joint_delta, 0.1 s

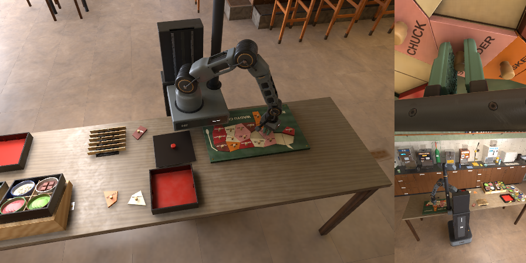R joints -67 49 104 0 27 119, 234 411 24, 0 0 -100, -79 -62 0, 12. Torso joints 564. Base. Camera 1076 -150 1148, -63 12 -77, 19 98 0

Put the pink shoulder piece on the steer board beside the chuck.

R501502500503497496488 B500500500
